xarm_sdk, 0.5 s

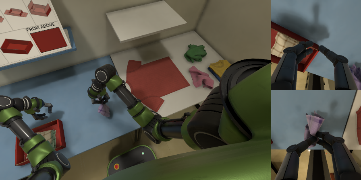R 467 19 155, 0 0 -100, 8 -100 0, 0, tips 0 -6 143, 12 6 145, -12 7 145. L 549 343 111, 0 1 -100, 39 -92 -1, 14, tips 0 16 146, 12 -15 147, -12 -15 147. Base. Camera 95 -26 842, 46 -21 -86, -41 -91 0
right.set_servo_cartesian([467.5, 18.9, 154.6, 179.8, 0.2, 4.4])
right.set_gripper_position(0)
right.move_thumb(0.0, -5.6, 142.6)
right.move_index(11.5, 6.3, 145.1)
right.move_middle(-11.5, 6.9, 145.4)
left.set_servo_cartesian([548.9, 343.2, 111.5, -179.7, 0.0, 23.1])
left.set_gripper_position(98)
left.move_thumb(0.0, 16.2, 145.9)
left.move_index(11.5, -15.5, 146.7)
left.move_middle(-11.5, -15.3, 146.6)
base.move(0.0, 0.0, 0.0)

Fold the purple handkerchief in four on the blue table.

right.set_servo_cartesian([467.7, 19.2, 159.1, 179.8, 0.3, 4.2])
right.move_thumb(0.0, 2.9, 138.9)
right.move_index(11.5, -2.7, 141.1)
right.move_middle(-11.5, -2.9, 141.2)
left.set_servo_cartesian([548.9, 343.0, 111.5, -179.7, 0.0, 23.1])
left.set_gripper_position(96)
left.move_index(11.5, -15.6, 146.6)
left.move_middle(-11.5, -15.8, 146.9)
base.move(0.0, 0.1, 0.0)
